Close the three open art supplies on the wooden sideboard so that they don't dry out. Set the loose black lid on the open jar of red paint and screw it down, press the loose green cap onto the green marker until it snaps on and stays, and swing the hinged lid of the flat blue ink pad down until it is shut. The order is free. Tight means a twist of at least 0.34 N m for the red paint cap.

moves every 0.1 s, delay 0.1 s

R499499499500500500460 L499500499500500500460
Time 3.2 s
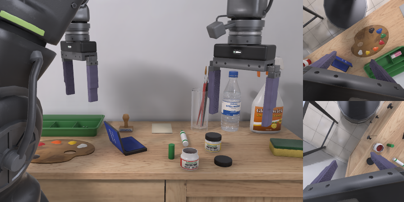C514 R546547395500600500429500570110e494456331 L450547442500600500429500571110e380449404

R495500512501495499460 L504511497500502500460
R490500535503486499460 L512530497500504500460
R486501549504481498500 L516543497500506500500
R485501552505480498460 L517545496501506499500
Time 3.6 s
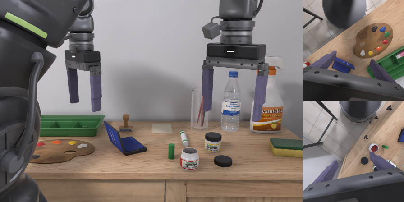C514 R543548404501600502420499560099e495458335 L454556441499600499432500573110e384450407

R484499551505480498460 L512532495501505499500
R485500550505480498460 L504513497
R484500550505479498468
R484500550505479498500 L499499499500500499460
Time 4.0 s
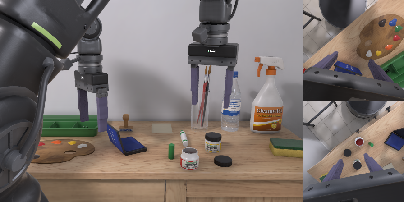C514 R536548427502600509405498533063e495464346 L458567440500600500437500577096e392453414

R485500551506480498500 L500499499500500500460
R485501550506481498500 L500499499500500500460
R489500536504486498500 L500499499500500500460
R495500515502493499500 L499499499500500500460
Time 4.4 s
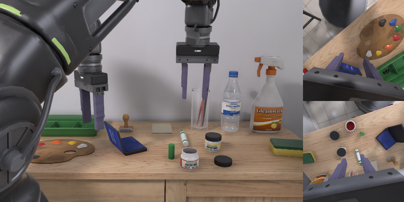C514 R529549449500599516400500503045e495475359 L458567440500600500437500577060e391453414

L500499499500500500460
L500499499500500500460
L500499499500500500463
R500499499
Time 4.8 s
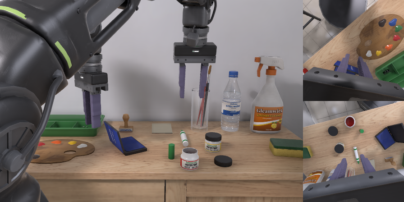C514 R529549451500598517400500500045e495478362 L458567440500600500437500577024e391453414

hold
R500499499 L499499498
hold
hold
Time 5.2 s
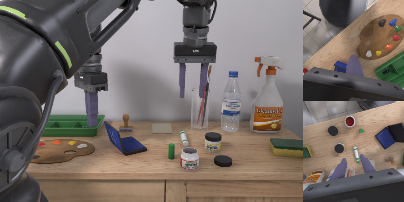C514 R529549451500598517400500500045e495478362 L458567440500600500437500577000e391453414

R500502501 L501502500
R499516511503500500500 L505516505
R497531521507500500500 L509530510
R497538525508500500500 L513526512
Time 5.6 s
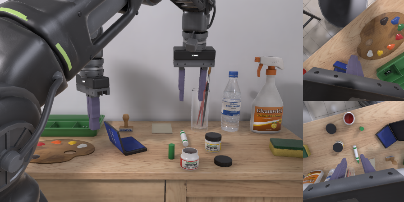C514 R528554455500598521400500500045e495480363 L459572441500600500437500577000e394454416

R497537526508500500500 L516513512
R496537526508500500500 L518500511
R496535524508500500500 L520493511
R498522514 L522492511
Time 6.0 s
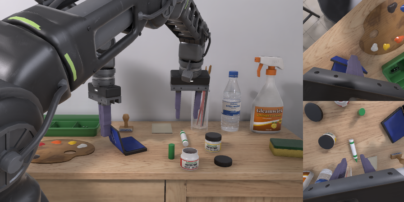C514 R527571466499595531400500500045e496488367 L466577447500600500437500577000e402459422

R499506504 L523495511
L522500510
R499498499501500499500 L521505510
L520511510
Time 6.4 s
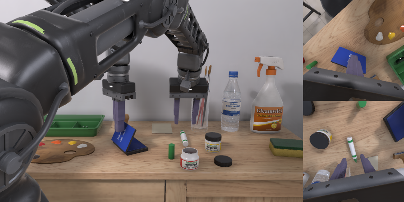C514 R527574469500594534400500500045e497491369 L476576453500600500437500577000e408463425

L517515509
L513518507
L510519505
L506519503
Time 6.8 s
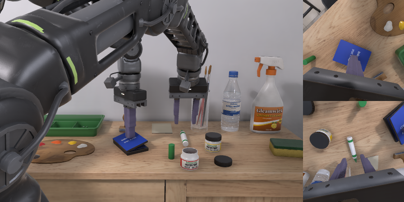C514 R527574469500594534400500500045e496490369 L483584457500600500437500577000e416470429

L503516501
L501513500
hold
hold
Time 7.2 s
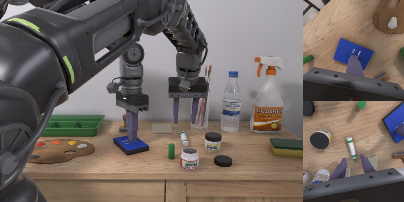C514 R526574469500594534400500500045e496491369 L484586457500600500437500577000e419473430

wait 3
R501499500
hold
R501499500
hold
hold
L503492497500500499540
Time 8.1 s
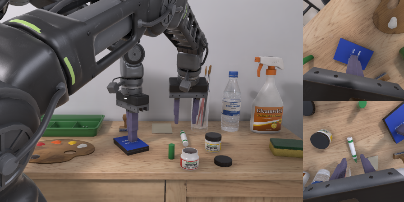C514 R527574469500594534400500500045e497491369 L484586457500600500437500577000e419473430

L506474493500501498540
R500498499 L510469489502506494540
L512478486503512490540
L515489486503517486540
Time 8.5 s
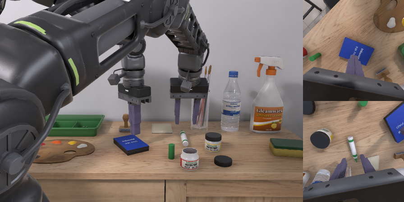C514 R527574469500594534400500500045e497491369 L487578455504600501440501580004e416468427

L516496487503519484532
L516498486503520483500
L516497484503521482500
L516497484503521482500
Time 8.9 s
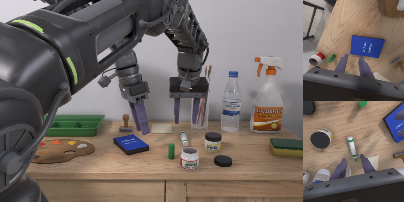C514 R527574469500594534400500500045e496491369 L494576449526596502465508593040e408465427

L516497484503520483500
L516497484503520483500
L516497483503520483500
L515497483503520483500
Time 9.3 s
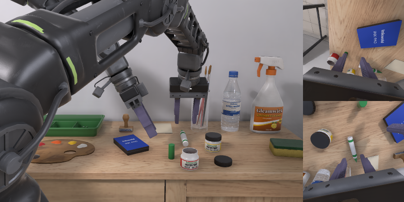C514 R527574469500594534400500500045e497491369 L502574442550587494498507600045e400467432

L514496484503519483500
L509496491502511489500
L503498496
hold
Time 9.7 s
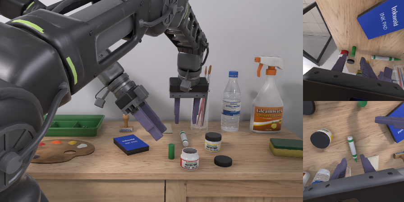C514 R527574469500594534400500500045e497491369 L507573437565575484524500597045e392477441

hold
hold
hold
R499499498
R498500498
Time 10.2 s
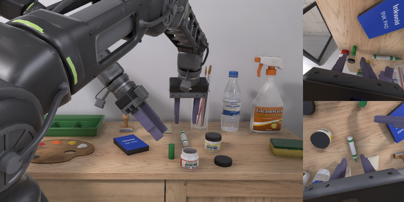C514 R527574469500594534400500500045e497491369 L507573437565574484524500597045e392477441

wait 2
R500499498
hold
R500509497 L505509498
R500527496 L515526495
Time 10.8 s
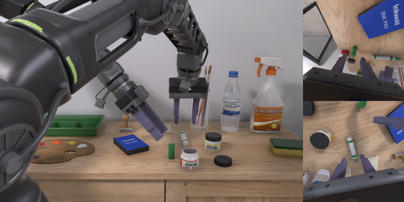C514 R527574469500594534400500500045e496490368 L508573437565574484524500597045e392477441

R500535496 L521533494
R500529497 L519527494
R499516498 L512515495
hold
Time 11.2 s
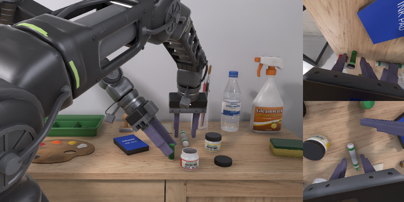C514 R527587468500594534400500500045e498494370 L515585435565574483524501597045e403484444

L500500499
R500499499
hold
R500499499500500500460 L500500499500501500460
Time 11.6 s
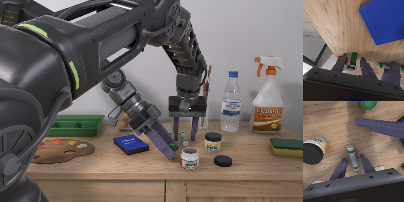C514 R526588468500594534400500500045e498495370 L516586435565574484524500597045e405484444

R500499499500500500460 L500499499500501500460
R499499499500500500460 L500499499500500500460
R499499498500500500460
L499499499500500500463
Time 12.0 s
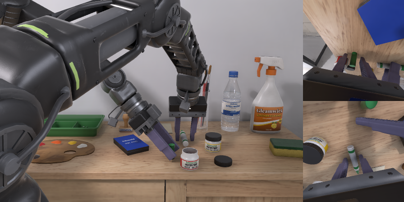C514 R526588468500594534400500500032e498495370 L516587435565574483525501597037e404485444

R500499499
L500499499
hold
R502490494501499500500 L501489505496497500500
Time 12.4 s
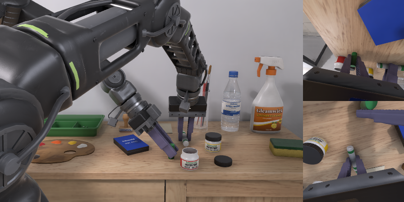C514 R526588468500594534400500500017e498495370 L516586435565574483525501597017e404485444

R506472486501498500500 L502469516489493499500
R509462477500492501500 L503462521483490499500e475514511
R511466469499482501500 L503472519479488499500e480522513
R516473463499475500500 L503485515476486499500
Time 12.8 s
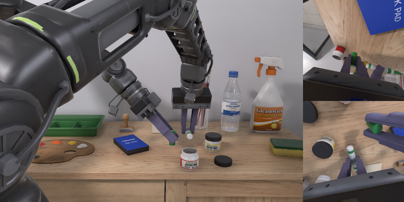C514 R529579462498594535400500494017e500487364 L517576440567571479516515598016e398487446

R518477458500472500500 L503491513475485499500
R518479456500472501500 L503493513475485499500
R518480455499472501500 L503494513474486499500
R514485464499478501500 L503494513474486499500
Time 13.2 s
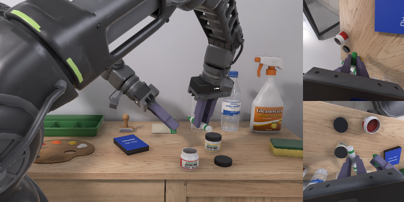C514 R537568446485594532410501456017e510481351 L518571447574561470495549587016e392497451

R506493482500489500500 L503494513475485499500
L503494514475485499500
L502493515475485499500
R500499499499500500500 L502493515475485499500
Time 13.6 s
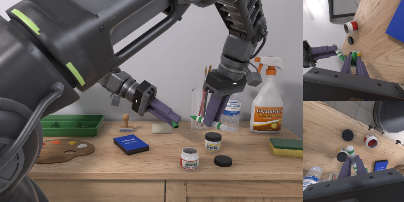C514 R540564437479594528421501439017e513481346 L520569454582547466479579558016e388507454

L503493514475485499500
L503494515475485499500
L503494515475485499500
L506494506476485499500
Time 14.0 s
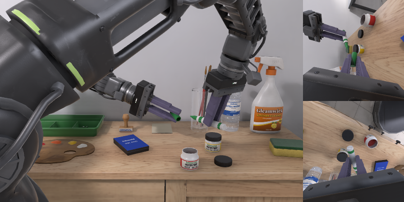C514 R540564437479594527421500439017e513481346 L521566461590533470472594518016e385514455

L514496489477486499500
L514498483483490500500
L507499490492495500500
hold
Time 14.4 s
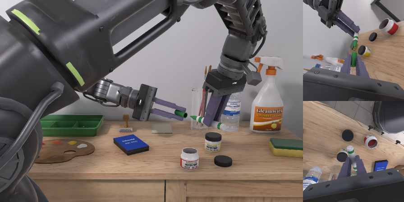C514 R540564437479594527421500439017e513481346 L526565459595523479473594481016e383520455

hold
L503499494
L507499489
L509499486
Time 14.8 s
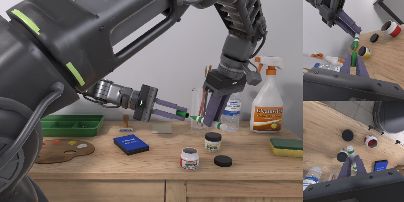C514 R540564437479594527421500439017e513481346 L527565458595523480473594479016e383521455

L509499486
L509499486
L509499486
L508499487
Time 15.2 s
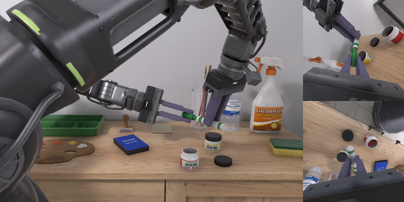C514 R540564437479594527421500439017e513481346 L531565452595523480473594479016e386523455

L507499489
L506499491
R498499500501500501500 L506498490
L505498490
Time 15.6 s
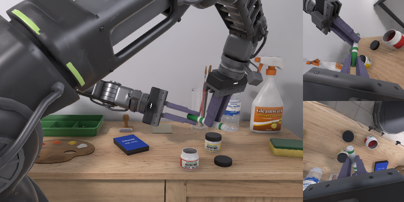C514 R541565436480594526421500439017e513481346 L534565449595523480473594479016e388524455

R495498503 L503498492
hold
hold
L497498500
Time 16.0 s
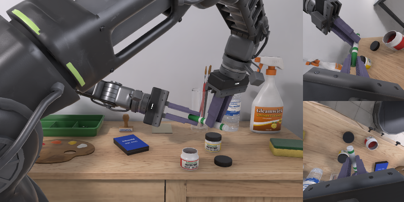C514 R542565435480594526421500439017e514481346 L535565448595523481473594479016e389524455

L493498506
L494499506
hold
hold
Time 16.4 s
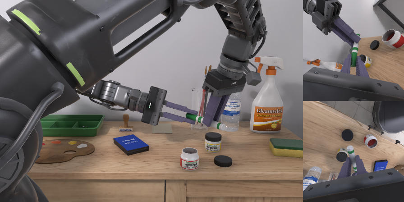C514 R540564437479594527421500439017e513481346 L533564450595523479473594479016e388523455

L498500501500500500534
hold
hold
hold
hold
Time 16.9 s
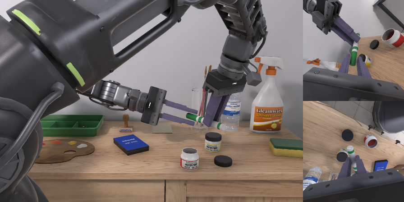C514 R540564437479594527421500439017e513481346 L532565450595523479473594479028e387523455

hold
hold
hold
L496498500
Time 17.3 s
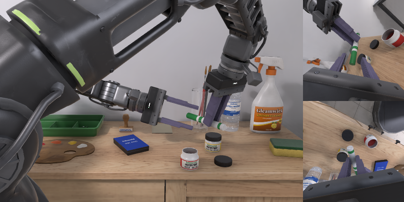C514 R540564437479594527421500439017e514481346 L532565450595523479473594479050e387523455

L478493503
R498500502500502500500 L462490504499499500500
R491506518500511499500 L467496496490497503500
R484513535500521499500 L481505486480494507500
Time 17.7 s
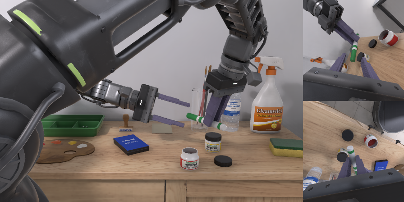C514 R540564437479594527420499440017e513481346 L524563451595523480473594478050e379520454

R481517543500526500500 L490510482475493508500
R481517544501527500500 L491512481474493508500
R482519540501527499500 L491512480474493509500
R484522535501526499500 L490511480474492509500
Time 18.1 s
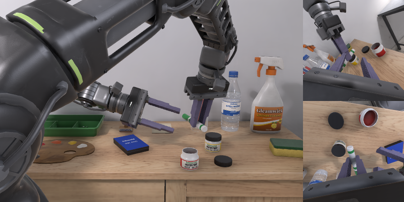C514 R532571454489594532404499472017e506484357 L518566445595526481468577445050e374519454

R488527527501518499500 L490510480474492509500
R491531519501509499500 L491510479474493509500
R496526510501504500500 L492511479475493509500
R499517503 L492511479475492508500
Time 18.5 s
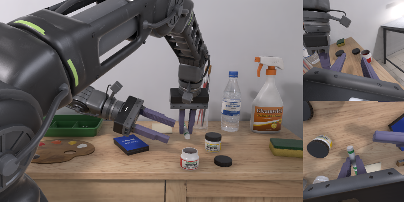C514 R527584467500594534400500499017e498492368 L513571436593531480468544416050e371520453

R500508499 L491511479474492508500
L491510480476493508500
L495506488486496505500
L499501495495499502500
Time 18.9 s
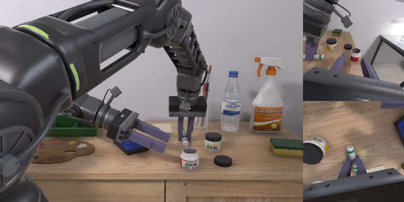C514 R526588468500594534400500500017e498495369 L510576428592534479476504403050e368525452

hold
hold
R500499499500500500540 L500500499501501500522
R500499499500500500540
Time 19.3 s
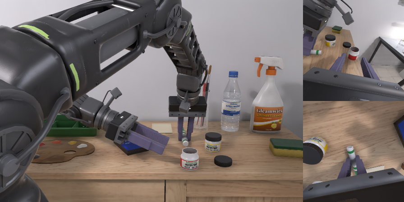C514 R526588468500594534400500500017e498495370 L509577427591534478477499403050e368525452

R500499499500500500540 L500499499
R500499498500500500540
R500499498500500500540
R500499499501500500537
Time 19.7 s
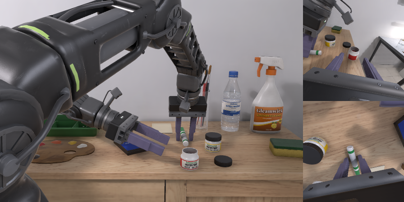C514 R526588468500594534400500500035e498495370 L510577427591535477476500403067e369524452

hold
R500499499500500500500
hold
hold
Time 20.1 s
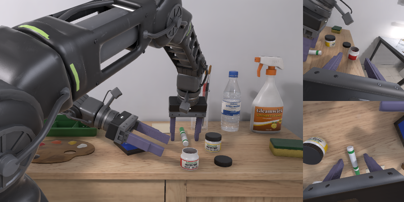C514 R526588468500594534400500500071e499495370 L510577427591535477476500403072e369524452

R500496497
R504481490
R509467482500498499500
R514467474497486497500
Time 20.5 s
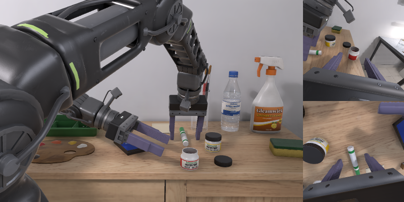C514 R527585466500594534400500500072e499492368 L510577427591535477476500403072e369524452

R516476468493473496500
R520485462490464495500
R522491458489459493500
R523494455489457493500
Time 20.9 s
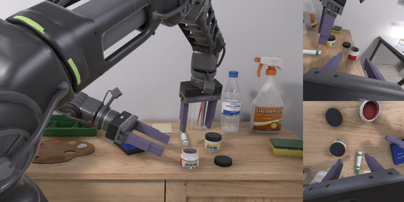C514 R534574453495597525406505465072e504487361 L510577427591535477476500403072e369523452

R524495454489457493500e508501494
R525496454489457492500
R523496458489460493500
R514498474493476496500
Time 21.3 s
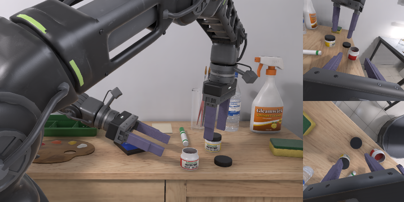C514 R545572434497600507448504415072e508486357 L510577427591535477476500403072e369523452

R505499490
hold
R499499499499500500500
R499500499
